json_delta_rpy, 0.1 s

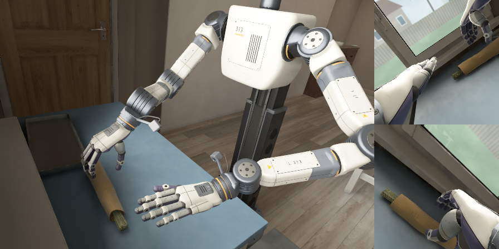R 687 29 92, 11 0 -99, 99 4 11, 62, tips 15 8 124, 21 85 125, 4 85 125, -13 86 121, -28 88 109. L 615 251 64, 47 -22 -85, -84 18 -51, 30, tips 55 -104 74, 26 -144 97, 4 -153 102, -18 -145 98, -40 -123 85. Base. Camera 895 590 556, -59 -67 -45, -78 61 11

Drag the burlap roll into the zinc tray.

{"right": {"position": {"x": 3.5, "y": 8.3, "z": -0.4}, "rotation": {"roll": 0.1, "pitch": -0.2, "yaw": -0.2}}, "left": {"position": {"x": -0.2, "y": 0.3, "z": -0.2}}}
